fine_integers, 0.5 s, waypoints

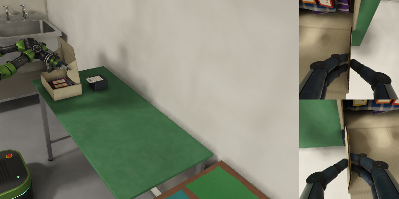R 612 -133 224, 81 4 -59, -5 100 0, 0, tips 0 -9 144, 12 7 146, -12 5 145. L 615 133 224, 80 -4 -59, 6 100 1, 0, tips 0 8 144, 12 -7 146, -12 -6 146. Base. Camera -20 -1814 1071, 54 66 -52, 80 -59 9
61233,-13286,22396,-550,22038,210,0,0,-857,14409,1151,662,14581,-1152,506,14542,61490,13305,22417,669,22033,-251,0,0,767,14423,1152,-703,14620,-1152,-606,14592,0,0,0

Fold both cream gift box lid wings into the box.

59991,-13127,21404,-614,21017,149,0,0,859,13591,1151,-1030,13685,-1151,-490,14041,60291,13251,21411,695,21062,-232,56,0,-1118,13427,1152,993,13816,-1151,725,13878,-3,17,3
